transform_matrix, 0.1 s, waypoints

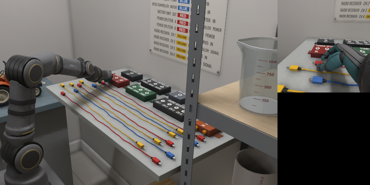R 525 269 19, 24 67 -70, 96 -26 9, 10, tips 13 24 105, 13 55 105, 5 37 62. Base. Camera -134 -864 511, 56 73 -39, 80 -61 0
matrix: 0.125 0.961 0.245 0.525 0.699 -0.260 0.666 0.269 0.704 0.088 -0.704 0.019; gripper: 0.010; thumb: 0.013 0.024 0.105; index: 0.013 0.055 0.105; middle: 0.005 0.037 0.062
base: 0.000 0.000 0.000

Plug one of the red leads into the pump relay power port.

matrix: 0.128 0.961 0.244 0.526 0.707 -0.260 0.657 0.271 0.696 0.088 -0.713 0.012; index: 0.012 0.056 0.105; middle: 0.005 0.036 0.062
